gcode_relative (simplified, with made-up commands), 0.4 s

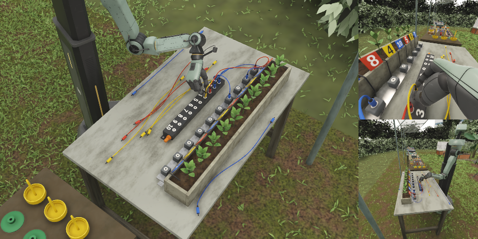R 313 -518 875, 19 -48 -85, -94 -33 -3, 3, tips 20 40 148, 21 74 150, 9 51 81, -13 49 73. Base. Camera -545 -1541 2270, 36 52 -77, 83 -56 0

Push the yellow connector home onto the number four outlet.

G91 G1 X0.6 Y-1.8 Z5.2 A0.4 B1.6 C0.1 S5.2
M100 (middle) -1.1 0.5 2.3
M100 (ring) 0.0 -0.1 3.7
